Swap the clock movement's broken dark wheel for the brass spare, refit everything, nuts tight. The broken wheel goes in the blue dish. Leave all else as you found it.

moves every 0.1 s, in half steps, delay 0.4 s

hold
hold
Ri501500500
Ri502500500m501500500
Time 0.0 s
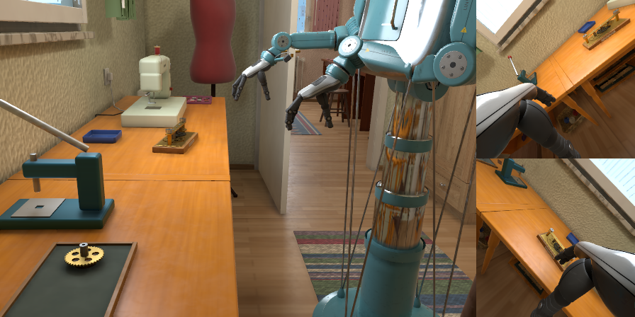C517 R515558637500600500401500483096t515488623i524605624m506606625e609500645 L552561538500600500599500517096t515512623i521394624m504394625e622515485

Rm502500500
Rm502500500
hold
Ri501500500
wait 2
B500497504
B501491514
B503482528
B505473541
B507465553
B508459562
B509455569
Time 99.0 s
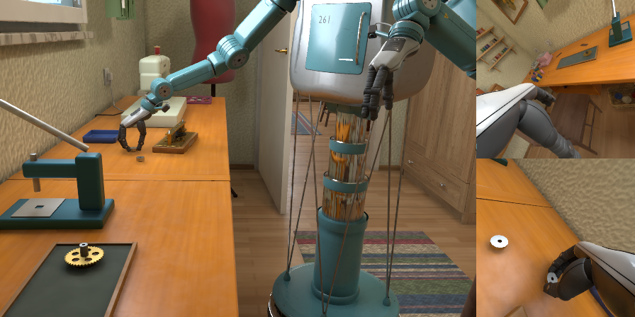C517 R414598604500600500404500471019t515530625i523563625m506564625e497519635 L571535459500600500560500580096t515512623i521394624m504394625e650520492

Rt500498500i500502500m500502500
Rt500498500i500503500m500502500
R500502500t500494500i500506500m500505500
Rt500492500i500508500m500508500
R500500500i500506500
hold
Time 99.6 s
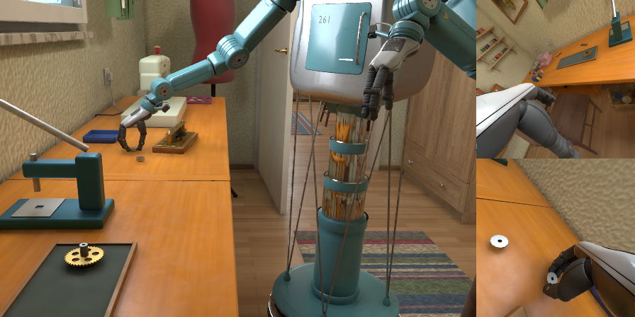C517 R414598604500600500404500471023t515527625i524566625m506566626e497519635 L571535459500600500560500580096t515512623i521394624m504394625e650520492

hold
hold
hold
hold
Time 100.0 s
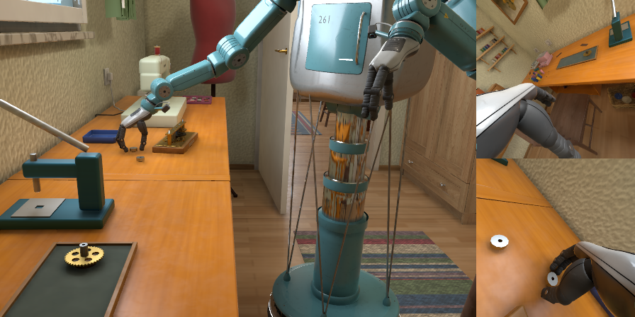C517 R414599604500600500404500471039t515520625i524573625m506574626e497519635 L571535459500600500560500580096t515512623i521394624m504394625e650520492

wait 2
R500498500
R500478500
R500452500
R500424500
R503408503
R520412513500506500500
R540426529500514500500t500501500i500499500m500499500
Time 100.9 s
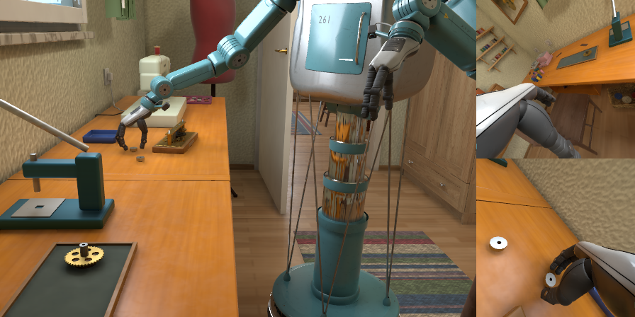C517 R414594604500600500404500471039t515520625i524573625m506574626e498519639 L571535459500600500560500580096t515512623i521394624m504394625e650520492

R560454547500522500500
R574480559500526500500
R583498563501530498500
R583502563499530497500
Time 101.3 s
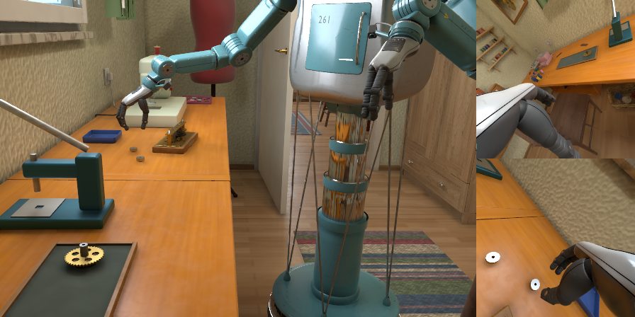C517 R418577607499600500403500475039t515520625i524573625m506574626e502518651 L571535459500600500560500580096t515512623i521394624m504394625e650520492

R580504562500530500500
R576510560500528500500
R559520548501522498500
R541528531501514498500
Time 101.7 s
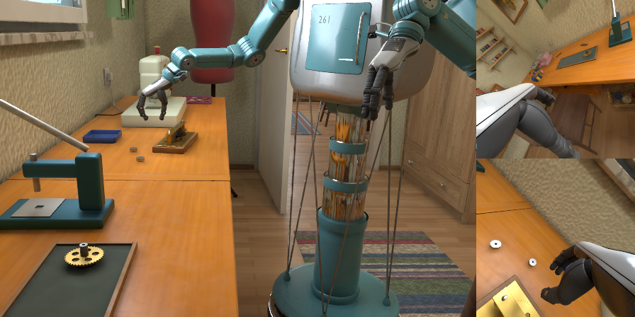C517 R433573619499600500400499495037t515520625i524573625m506573626e517520664 L571535459500600500560500580096t515512623i521394624m504394625e650520492

R519522515501508498500
R506510505
hold
hold
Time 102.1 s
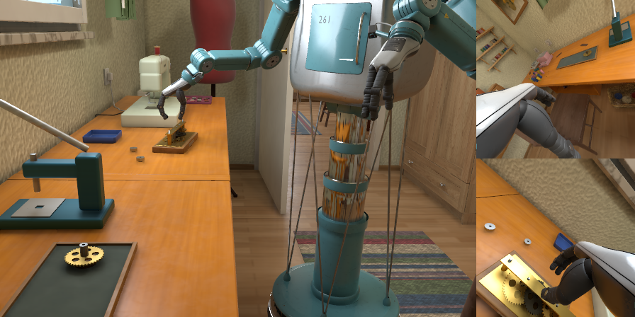C517 R446577629500600500401500511037t515520625i524572625m506573626e531522668 L571535459500600500560500580096t515512623i521394624m504394625e650520492

hold
R500512500t500503499m500499499
R502522501t501507499i500498500m500497499
R502526501t500503500m500497500
R500522500t500502500i500499500m500499500
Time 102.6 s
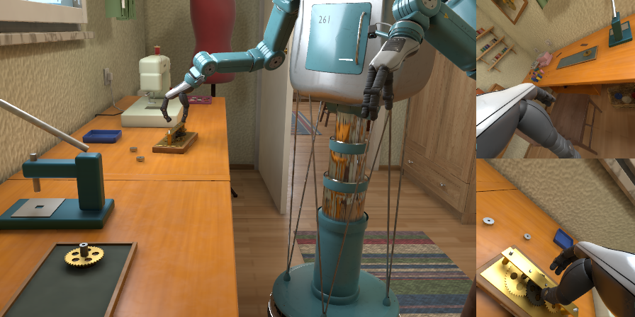C517 R447578630500600500401500512037t515520625i524572625m506573626e532522668 L571535459500600500560500580096t515512623i521394624m504394625e650520492

R500520500t500507499i500496500m500497500
R500518500t500499500i500499500m500499500
R500514500
R500506500
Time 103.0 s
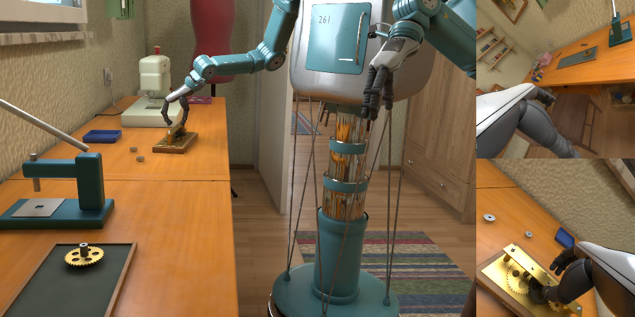C517 R447582630500600501401500512031t515525624i524571625m506570625e532523666 L571535459500600500560500580096t515512623i521394624m504394625e650520492

Rm500501500
Rt500502500i500498500m500498500
Rt500505500i500496500m500496500
Ri500496500
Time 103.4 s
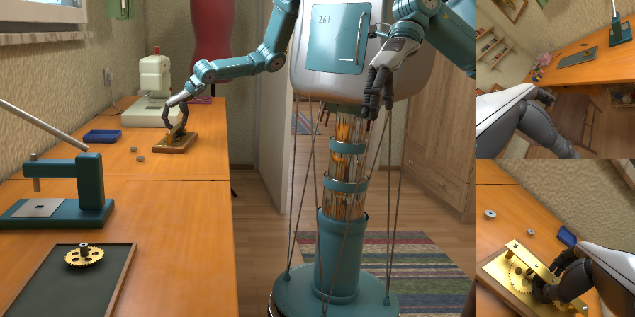C517 R447585630500600500401500512029t515525624i524570625m506569625e533524665 L571535459500600500560500580096t515512623i521394624m504394625e650520492

Rt500505500i500495500m500496500
Rt500504500i500495500m500495500
Rt500501500i500495500
Rt500501500i500499500m500499500
Rt501507498i500498499m500498499
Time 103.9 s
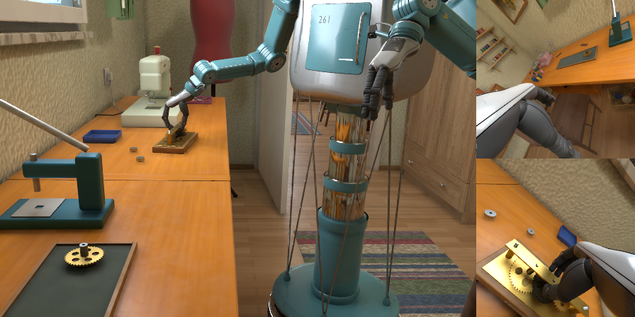C517 R447585630500600500401500512022t515528624i524566625m506566625e533524665 L571535459500600500560500580096t515512623i521394624m504394625e650520492

Rt501513496i499496498m500497498
Rt501514496i499495498m500495498
Rt501513496i499494498m500494497
hold
hold
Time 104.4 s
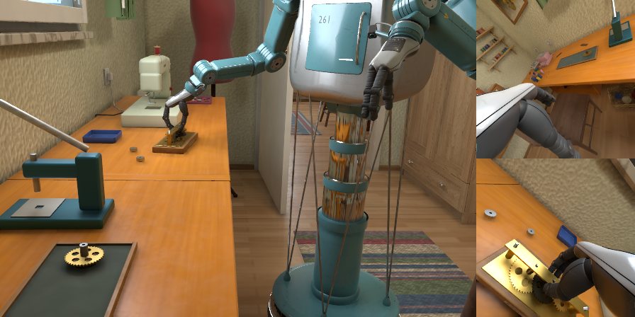C517 R447585630500600500401500512018t515530624i524563625m507564625e533524665 L571535459500600500560500580096t515512623i521394624m504394625e650520492

R500492500m499494498
R500484500
R500478500
R500478500e494490513
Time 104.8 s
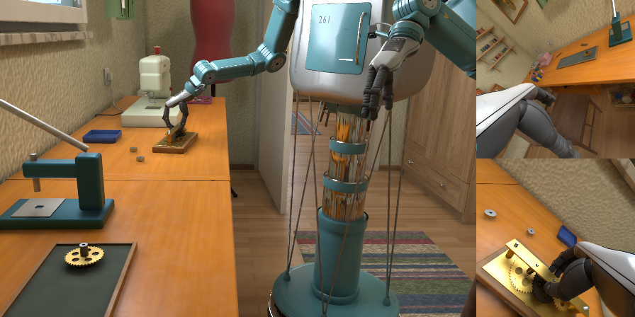C517 R447585630500600500401500512017t515531624i524563625m507563625e533524665 L571535459500600500560500580096t515512623i521394624m504394625e650520492

R498478499
R498480499
R500488500
hold
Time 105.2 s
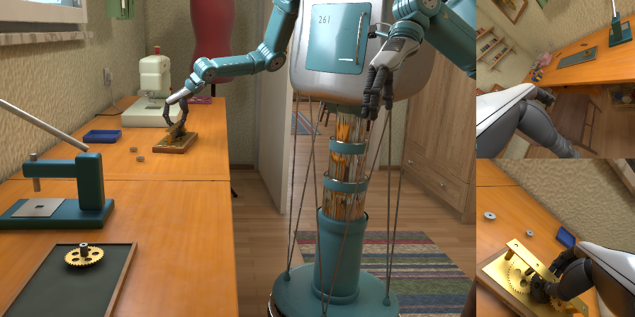C517 R447582630500600501401500512017t515531624i524563625m506563625e532523667 L571535459500600500560500580096t515512623i521394624m504394625e650520492

hold
hold
R494478493500496500500
R487460481500492500500
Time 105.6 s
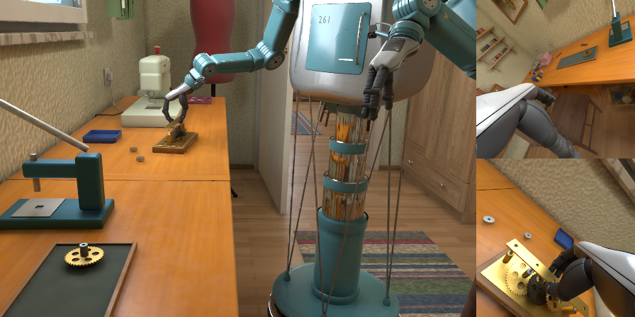C517 R447579630500600500401500512017t515531624i524563625m506563625e532522668 L571535459500600500560500580096t515512623i521394624m504394625e650520492

R468468455500482500500
R452488430500474500500
R443496417500470500500
R442498415500468500500
R441498417500468500500
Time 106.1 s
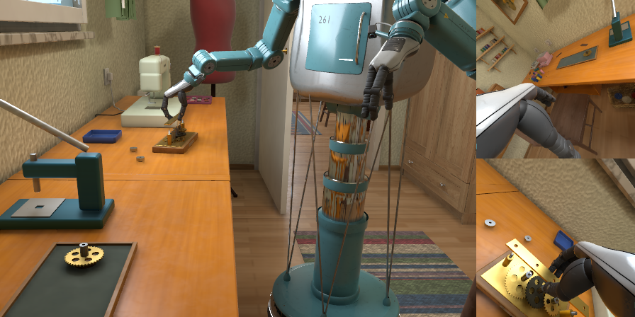C517 R445574627500600500400500508017t515531624i524563625m506563625e527521668 L571535459500600500560500580096t515512623i521394624m504394625e650520492

R441500417497468501500
R441504417497468501500
R445514421500470500500
R460542438500476500500
